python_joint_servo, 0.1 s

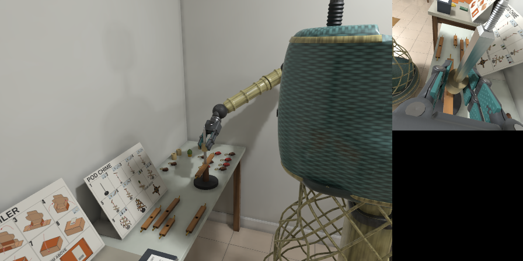R joints 77 72 74 112 134 36 -81, 611 -253 236, 9 79 -61, 99 -11 0, 34. Torso joints 811. Base. Camera 49 1016 803, 41 -85 -33, -91 -42 -4
arm.servo_j([1.343, 1.265, 1.291, 1.957, 2.340, 0.635, -1.417])
arm.gripper.move(0.034)
torso.move(0.811)
base.move(0.000, 0.000, 0.000)

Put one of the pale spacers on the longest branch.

arm.servo_j([1.271, 1.229, 1.286, 1.905, 2.370, 0.592, -1.502])
arm.gripper.move(0.025)
